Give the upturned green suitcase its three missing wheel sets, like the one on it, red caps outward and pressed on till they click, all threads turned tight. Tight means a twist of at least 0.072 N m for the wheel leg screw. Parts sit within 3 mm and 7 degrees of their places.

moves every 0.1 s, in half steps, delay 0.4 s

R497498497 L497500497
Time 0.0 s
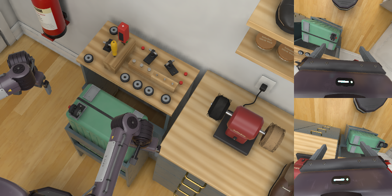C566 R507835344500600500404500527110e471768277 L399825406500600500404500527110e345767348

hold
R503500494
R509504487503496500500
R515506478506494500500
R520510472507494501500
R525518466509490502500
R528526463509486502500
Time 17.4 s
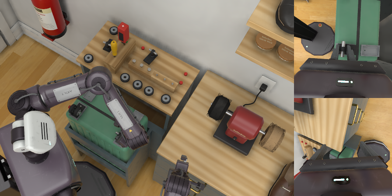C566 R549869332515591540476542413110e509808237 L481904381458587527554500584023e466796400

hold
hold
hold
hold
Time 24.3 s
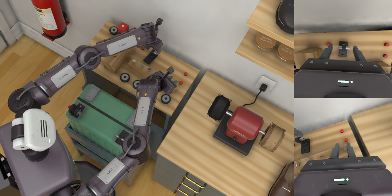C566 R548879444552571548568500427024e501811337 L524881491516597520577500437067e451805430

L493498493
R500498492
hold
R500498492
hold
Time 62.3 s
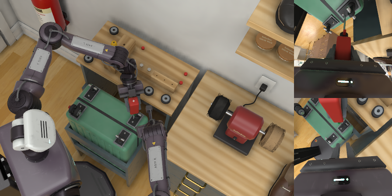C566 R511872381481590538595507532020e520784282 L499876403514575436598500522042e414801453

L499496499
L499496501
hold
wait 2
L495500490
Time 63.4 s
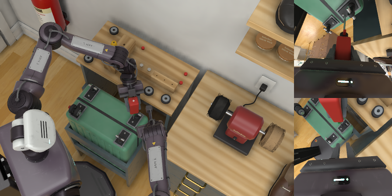C566 R511872381481590538595507532020e520784282 L499877403514575436598500522042e414802453

L499502499
L497504497
L497506497
L497508497
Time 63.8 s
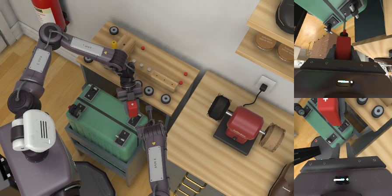C566 R511872381481590538595507532020e520784282 L498879400514575436597500522042e414803453

L497510497500502500500
L498512496
hold
hold
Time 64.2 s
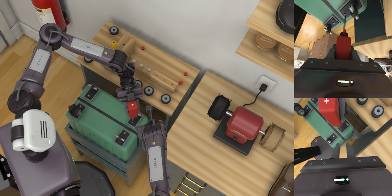C566 R511872381481590538595507532020e520784282 L498880400514575436597500522042e414803453

hold
L497512497
hold
hold
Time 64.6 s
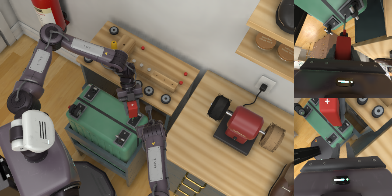C566 R511872380481590538595507532020e520784282 L498880400514575436598500521042e415803453

L498512496
hold
L498512496
hold
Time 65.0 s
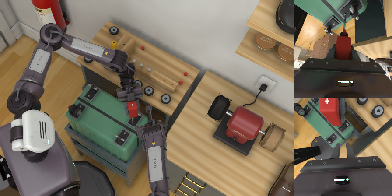C566 R511872380481590538595507532020e520784282 L498880400514575436598500521042e415803453

L497512497
hold
hold
L498512496
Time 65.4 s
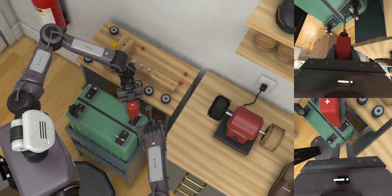C566 R511872380481590538595507532020e520784282 L498880400514576436598501521042e415803453

hold
hold
hold
L497512497
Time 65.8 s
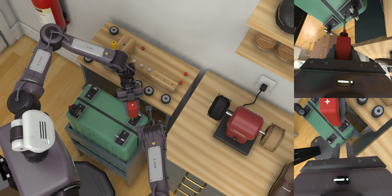C566 R511872380481590538595507532020e520784282 L498880400514575436598501521042e415803453

hold
hold
hold
L498512496
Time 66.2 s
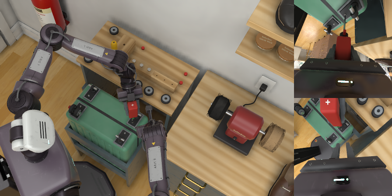C566 R511872380481590538595507532020e520784282 L498881400514575436598501521042e415803453

hold
hold
hold
hold
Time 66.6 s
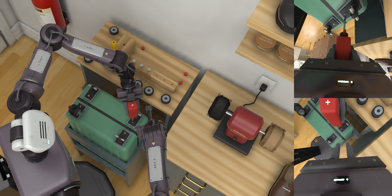C566 R511872380481590538595507532020e520784282 L498881400514575436598501521042e415803453

hold
hold
L497512497
hold
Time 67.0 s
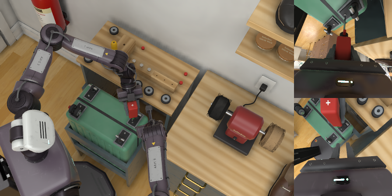C566 R511872381481590538595507532020e520784282 L498881400514575436598501521042e415804453

hold
hold
hold
hold
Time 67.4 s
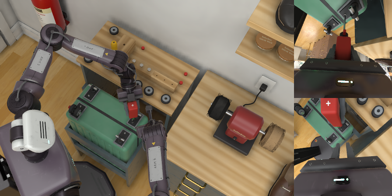C566 R511872380481590538595507532020e520784282 L498881400514575436598500522042e415804453

hold
hold
hold
hold
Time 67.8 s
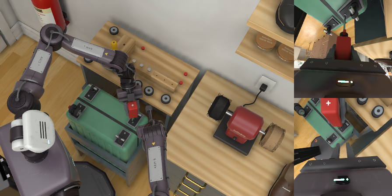C566 R511872380481590538595507532020e520784282 L498881400514575436597500522042e415804453

hold
hold
hold
hold
